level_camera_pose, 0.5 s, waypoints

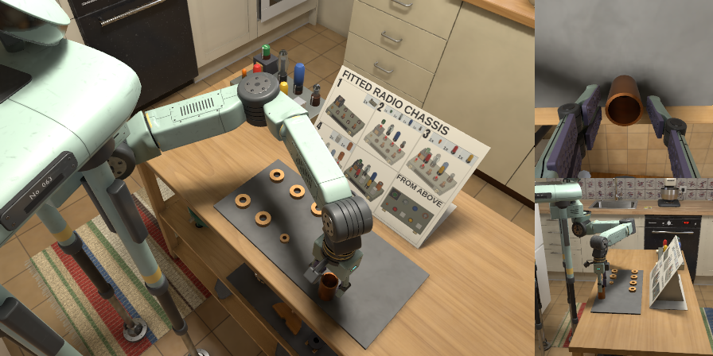R 137 831 389, 0 100 0, 68 0 -74, 52. Base. Camera 908, 0 77 63, 100 0 0
R534708347500600500568500426052 B500500500

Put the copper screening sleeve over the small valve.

R534710347500600500568500426029
